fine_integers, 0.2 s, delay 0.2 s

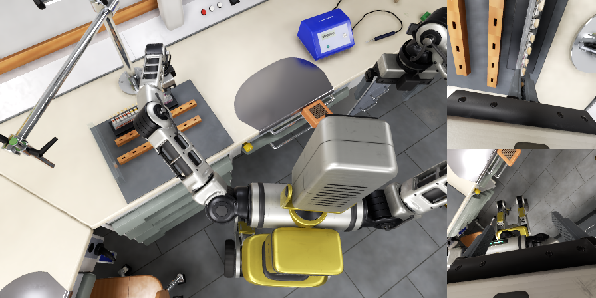R 295 -172 427, 0 0 -100, 0 -100 0, 110. L 526 457 84, 0 0 -100, 83 55 0, 4. Base. Camera -135 212 1033, 40 1 -92, 3 -100 0
29505,-17186,42667,-31413,5,-4,11000,52646,45678,8446,-14827,-27660,4,382,0,0,0

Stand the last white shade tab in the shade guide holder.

29503,-17190,42667,-31413,4,-4,11000,52636,45670,7313,-14829,-27671,0,0,-3,-4,1
